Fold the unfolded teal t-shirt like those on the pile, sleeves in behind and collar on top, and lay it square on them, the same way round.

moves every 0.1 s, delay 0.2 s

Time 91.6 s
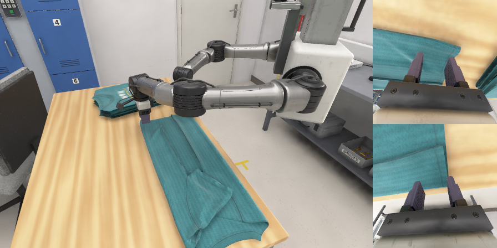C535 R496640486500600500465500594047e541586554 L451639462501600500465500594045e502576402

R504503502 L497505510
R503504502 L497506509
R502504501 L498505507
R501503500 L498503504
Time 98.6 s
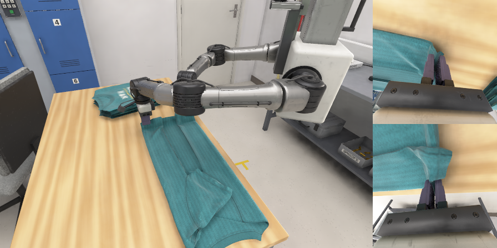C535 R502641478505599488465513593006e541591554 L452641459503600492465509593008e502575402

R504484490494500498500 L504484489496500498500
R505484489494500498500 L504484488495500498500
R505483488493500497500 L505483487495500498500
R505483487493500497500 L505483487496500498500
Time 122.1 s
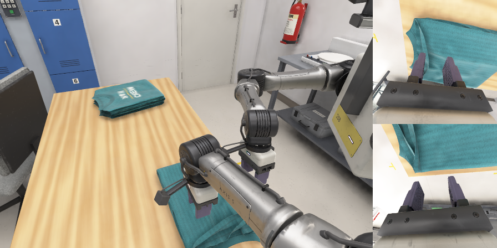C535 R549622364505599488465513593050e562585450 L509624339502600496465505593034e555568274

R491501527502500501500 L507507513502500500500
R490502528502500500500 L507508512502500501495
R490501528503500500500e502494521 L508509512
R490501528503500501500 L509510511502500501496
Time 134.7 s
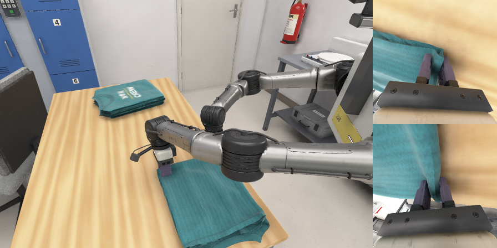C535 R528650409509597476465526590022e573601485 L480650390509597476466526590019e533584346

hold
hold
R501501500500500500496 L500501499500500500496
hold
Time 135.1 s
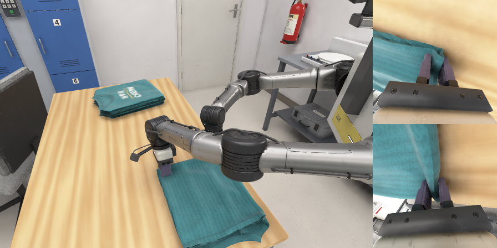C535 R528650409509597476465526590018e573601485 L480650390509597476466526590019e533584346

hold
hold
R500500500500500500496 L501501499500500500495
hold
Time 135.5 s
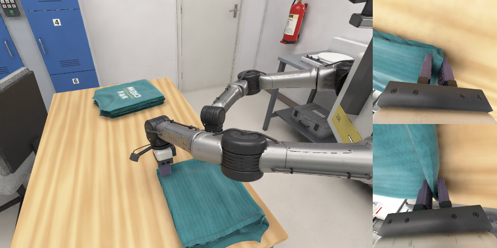C535 R528650409509597476465526590015e573602486 L480650389509597476466526590016e533584346

L501502500
R501501500
R501501500500500500497 L501503501500500500496
R501501500500500500505
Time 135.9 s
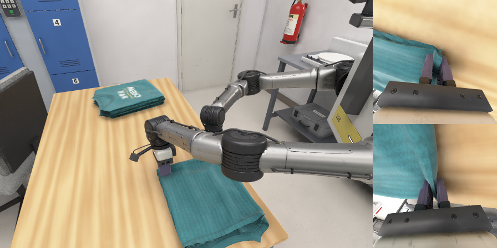C535 R528650409509597476465526590011e573601486 L480649389509597476466526590013e533583346

hold
hold
R501501500500500499504 L501503500501500500496
hold
R501502500500500500500
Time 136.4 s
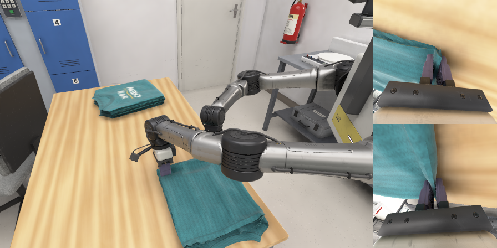C535 R528650409509597476466526590008e573601486 L480649389509596475465526590010e533583346

L501503501
R502502501500500500490 L501503501500500500495
hold
hold
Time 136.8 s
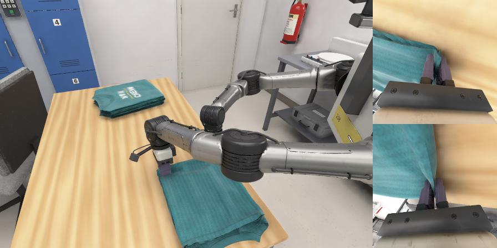C535 R528649409509597475466526590007e573601486 L480649389509597476465526590009e533583346

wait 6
R501501501 L501501501
R501496501e500493499 L501496501e500492500
R501488500e500485499 L501489501e500484500
R501480500e500478500 L500480501e500478499
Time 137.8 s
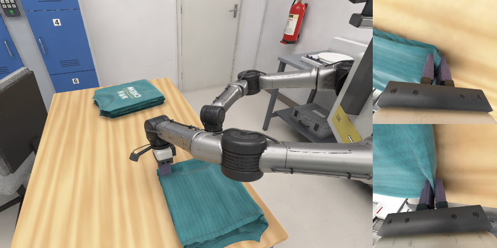C535 R528649409509596475466526590006e573601486 L480648389510596475465526590009e533582346

R500474500e499476500 L499474500e500477498
R499473501e500476501 L499473499e500476498
R500476500e500478500 L500477500e500477500
R501480500e500479500 L500480500e500479501
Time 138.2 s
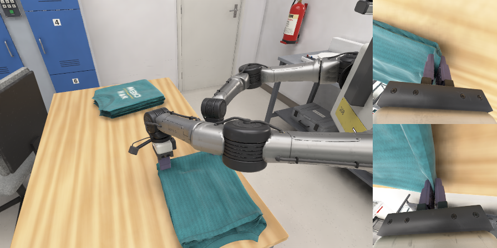C535 R528639409509597476466526590006e573591486 L480639389509597476465526590008e533573345

R501480500e500480500 L500480501e500480500
R500481500e500481500 L500481500e500481500
R499480500e500481500 L500480500e500480500
R500482500e500481499 L500481500e500481500
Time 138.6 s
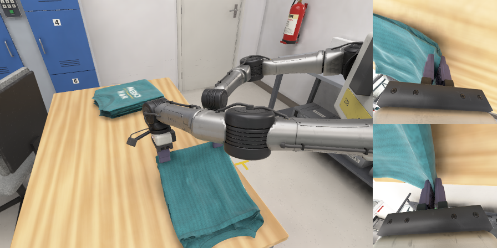C535 R529630409509597476466526590006e573583486 L480630389509597476465526590008e533564345

R500480500e500480500 L500480500e500480500
R500482500e500481500 L500482500e500481500
R500484500e500484500 L500485500e500483501
R500491500e501488499 L500491500e501488502
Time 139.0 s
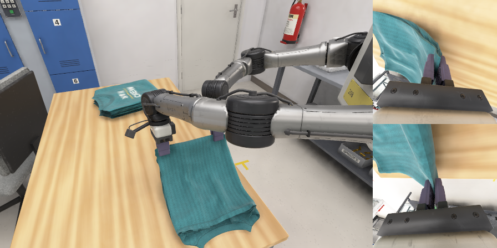C535 R528622409509597476466526590006e572574486 L480622389509597476465526590008e533556345

hold
L500500500
hold
hold
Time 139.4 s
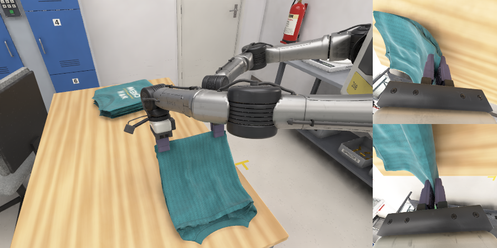C535 R528620409509597476466526590006e573571485 L481620389509597476465526590008e533553346

hold
hold
hold
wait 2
R500498500501500500500 L500497499500501500500
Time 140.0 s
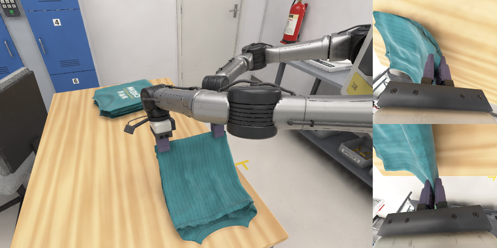C535 R528620409509597476466526590006e573571485 L480620389509597476465526590008e533553346

R501495500 L500494499
R501493499501500500500 L500492498501500501500
R500492499501500500500 L501492499
R501491498501500501500 L501491498501500500500
R501491498501500501500 L501491498501500500500
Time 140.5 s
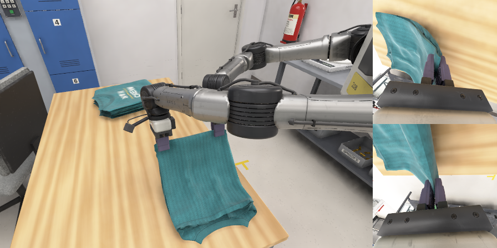C535 R529618409509597477466525591006e572570485 L481618389508597477466525591008e533551343

R501490498502500500500 L500490497502500501500
R501489498502500500500 L501489498
R501488498 L501488498501500500500
R501488498502500501500 L501488498502500500500
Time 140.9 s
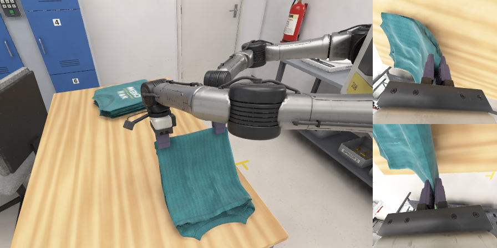C535 R529614408508597479466522591006e571567485 L481614388507597479465522591008e532549340

R501487498 L501487498
R501486497502500501500 L501486497502500501500
R501486497502500500500 L501486497502500501500
R502485497502499500500 L501485498502500501500
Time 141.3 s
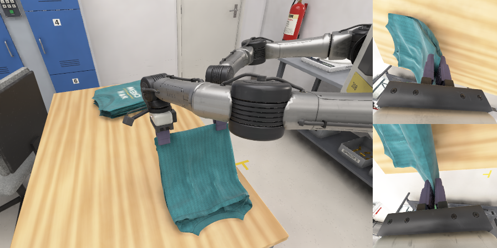C535 R529609407507598481465520592006e570564484 L481609387507598481465520592008e532546336

R502485498502500501500 L501484498502500500500
R501484498503500501500 L501484498502500500500
R501483498 L501484498502500501500e501488492
R501483497502500501500 L501483497502500501500
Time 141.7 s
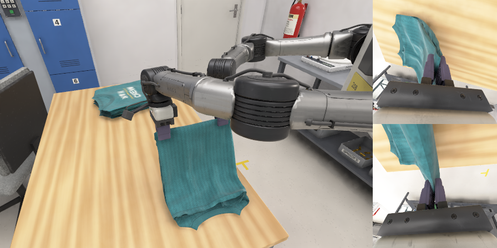C535 R530603406506599484465517592006e569560483 L482603386506599484465517592008e532542332

R501482498503500501500 L501481497503500501500
R501482498503500501500 L501482498503500501500
R501481499503500501500 L501481499503500501500
R501481499503500501500 L501481499
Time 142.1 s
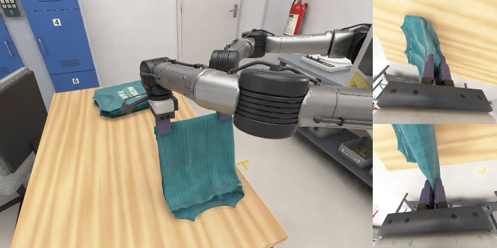C535 R531596405505599488465513593006e568555481 L483595385504599488465513593008e533538328

R501480499e498483497 L501480499502500501500
R501480499503500501500 L500479499503500501500
R501479500503500501500 L500479499503500501500
R501478500503499501500 L501479499503500501500
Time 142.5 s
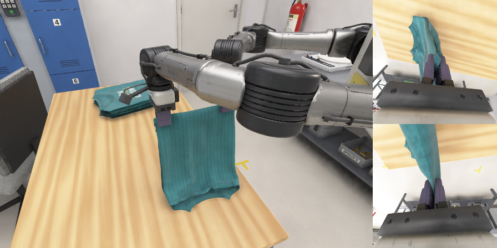C535 R531588405503600491465509593006e567549480 L483587385503600491465509593008e533534325

R500477501503499501500 L501477500503500501500e503487495
R501477500 L501477500503500501500
R501477500503500501500 L500477499502499501500
R501477500503499501500 L501477499502499501500
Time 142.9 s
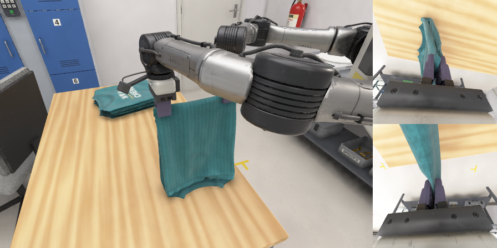C535 R531579405502600496464505593006e567543479 L483578384502600495465505593008e535529323

R500477500503499501500 L501477499503499501500
R500478501503499501500 L501477499503499501500
R500478502503499501500e501481496 L501478499503499501500
R501479502503499501500e503476498 L501479500503499501500
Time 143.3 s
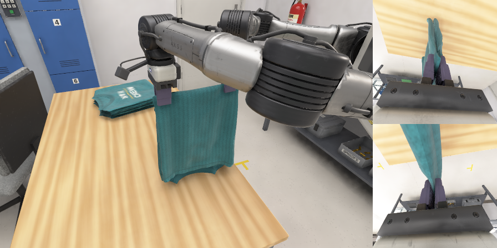C535 R532569405500600499463501593006e567537477 L484569384500600499463501593008e536525321

R501480502503498501500e504472497 L502481500504498501500
R501482503504497501500e504477497 L502482499504497502500
R500482506504496502500e504482499 L503482498504496502500
R499483509504494502500e506480502 L504482499504494502500
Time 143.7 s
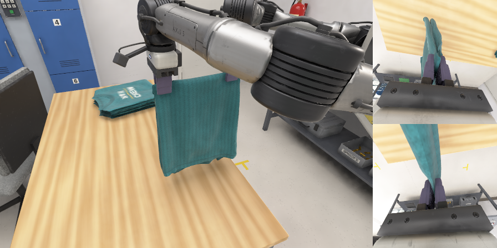C535 R532561405499600503461497592006e568527476 L485561384499600503461496592008e537522319

R498483513504492502500e509476505 L506483500504492502500
R498483516505490502500e509480507 L507483500504490502500
R498485518505489502500e508486509 L508485500505489502500
R497486517504488503500e509484509 L508486500505488502500
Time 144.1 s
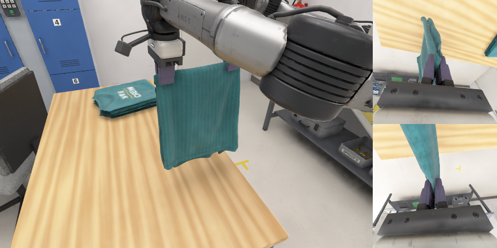C535 R531553410495600509453490588006e571519477 L487553383495600508453490588008e539519315

R496488518504488503500e511481510 L509488501504488503500
R497489518504488503500e510485510 L510489501504488503500
R497492517504488503500e508492510 L511492501504488503500
R497494515504489503500 L510493500504489503500
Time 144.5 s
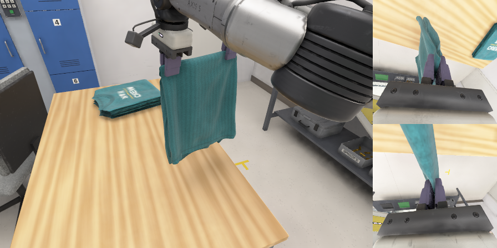C535 R530548417490599513439483578006e575512482 L490548384489599513440483578008e541516310

R498495513504490503500 L510495500504490503500
R498495513504490504500 L511496501503490503500e506493490
R498496513503490504500 L512497502503490503500e506492491
R498497513503490503500 L512496502503490504500
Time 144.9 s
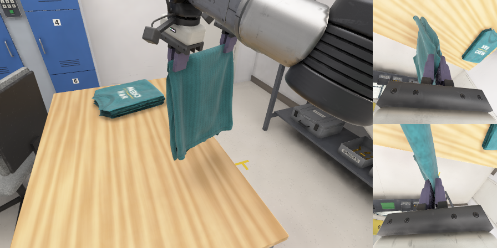C535 R529546423483597516429477566006e578511486 L495545384483597516429476567008e543514306

R498497512503490503500 L512497502503490504500
R499497511503491504500 L512497502503491503500
R499497511502491504500 L512498502503491503500
R499498511502491503500 L513497502502491503500
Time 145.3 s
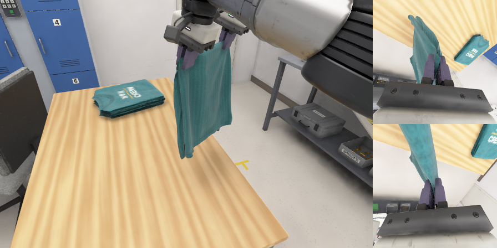C535 R528544428476595517422470555006e580511491 L500544385475595517422470555008e545512303

R499498510502491503500 L513497503502491503500
R500498509502492503500 L512498503502492503500
R500498509502492504500 L512499503502492504500
R499498509502492504500 L512498503502492504500
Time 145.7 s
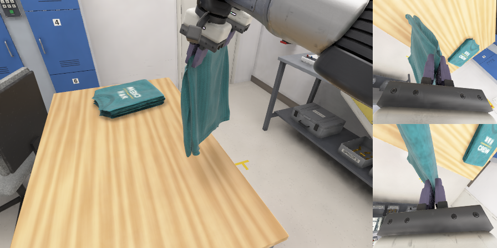C535 R528543432469594516417465544006e583512495 L505543386469594517417465544008e547510301

R500499509502492503500 L512498503501492503500
R499499508501493503500 L511499503501493502500
R500499507501493503500 L511499503501493503500
R500499507501494503500 L511499503501493503500
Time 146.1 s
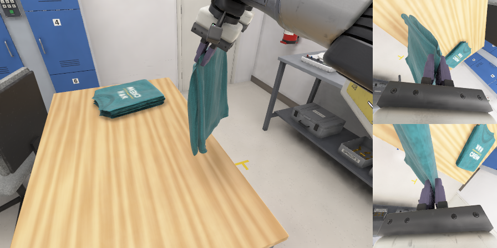C535 R528543436463592515415460534006e585513500 L510543387463592515415460534008e548507301

R500499506501494503500 L510499503501494503500e504491503
R500499506501494502500 L509499503501494502500
R500499505501494502500 L509499503501495502500
R499499505501495502500 L508499503501495502500
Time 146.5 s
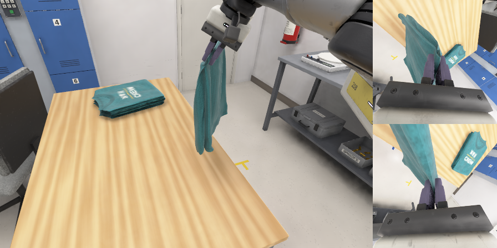C535 R528543439458590512414456526006e587514503 L514542388458590512414456526008e549504302

R499500504501496502500 L507500503501495502500
R500500503501496502500 L506500502501496502500
R500500502 L504500501
L502500500500499500500
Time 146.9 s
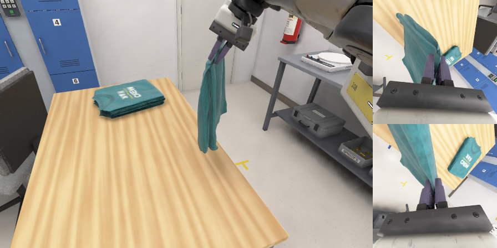C535 R528542441455589511414453520006e589515505 L517542389455588510414453520008e549503304

L500499500500499500500
hold
hold
L500500500
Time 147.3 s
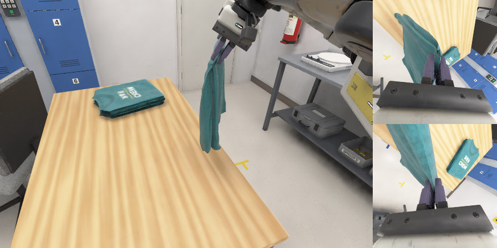C535 R528542441454588510414453518006e589515506 L518542390454588510414453519008e549503304

hold
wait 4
B500499501
B502496502
B505493504
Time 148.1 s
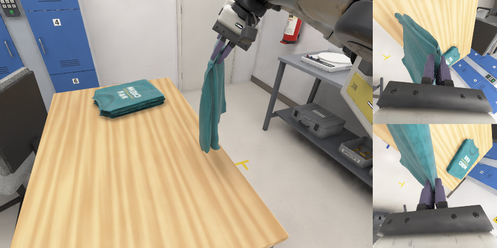C535 R528542441454588510414453518006e589515506 L518542390454588510414453519008e550503304

B509489507
B511484509
B513480511
B516476514
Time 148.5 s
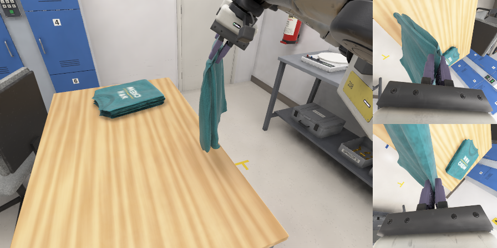C535 R525542443454588509414453517006e585515510 L516542392454588509414453517008e549503307

B519472516
B521468518
B523465520
B524461522
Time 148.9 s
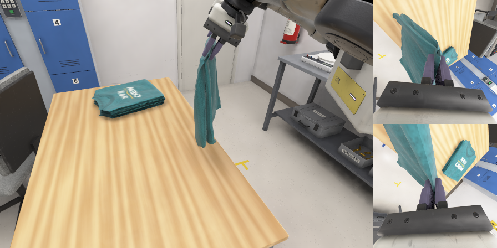C535 R518542451453588507413453513006e575515519 L512542399453588507413453513008e548503315

B526456524
B527452526
B528449528
B529446529
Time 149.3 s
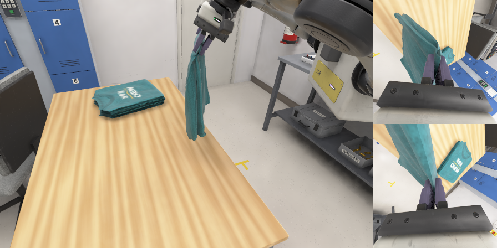C535 R508542461453588504412453507006e560515534 L506542409453588504412453507008e548503328

B529442530
B529438531
B529435532
B529433533
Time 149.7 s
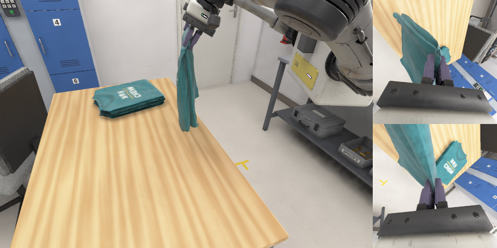C535 R496542475453588500412453499006e542515552 L498542423453588500412453500008e547503346

B528431534
B526428535
B524427535
B523425536
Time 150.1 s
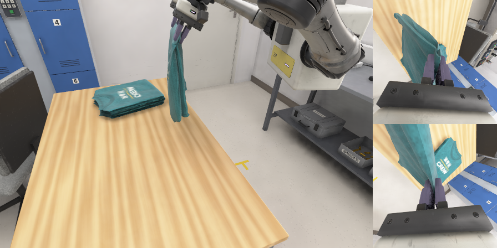C535 R483542491453588496412453491006e522515572 L490542439453588495412453491008e546503367

B522425536
B520424536
B517424535
B515424535
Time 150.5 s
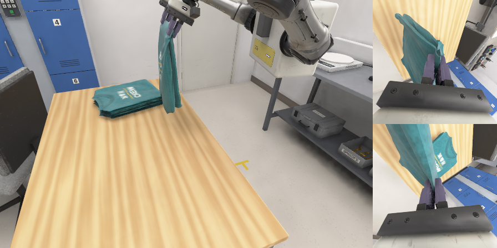C535 R471542507454588491414453482006e501515592 L483542457454588490414453482008e547503391

B513425534
B511427534
B509429533
B506431532
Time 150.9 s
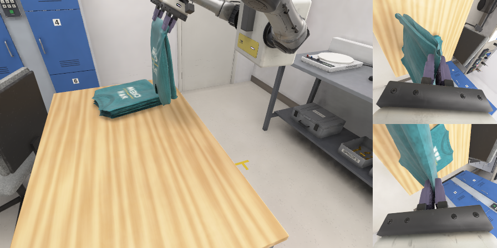C535 R461542524455588486416453473006e482515611 L478542475455588486416453474008e548503416

B504433531
B503436529
B502440528
B501443527
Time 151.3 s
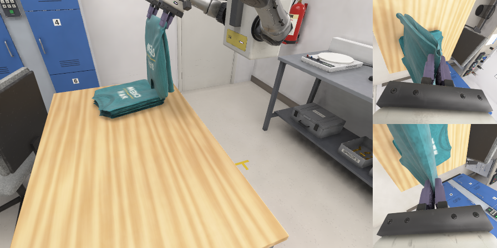C535 R453542539456588482419453466006e466515627 L475542491456588482419453466008e549503438

B500447525
B498451523
B497456521
B497460519
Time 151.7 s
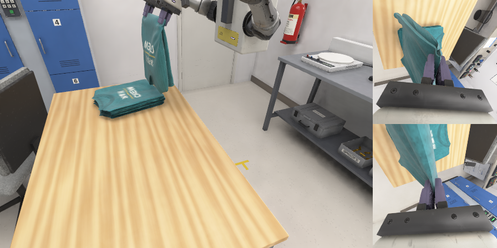C535 R447542550458588479421453460006e454515639 L472542504458588479421453460008e551503457

B497464517
B497469515
B498474513
B498479510
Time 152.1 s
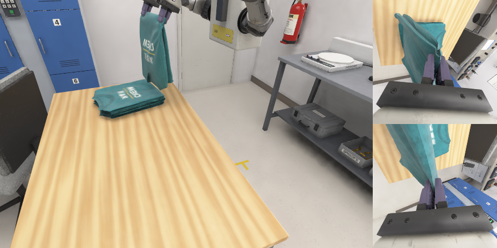C535 R444542558459588477424453456006e446515647 L471542513459588476424453456008e552503470

B498484508
B498488506
B499493504
hold
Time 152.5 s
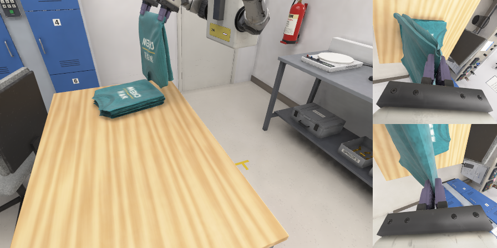C535 R442542561459588476425453454006e442515651 L471542518460588475425453454008e553503477

hold
hold
hold
hold
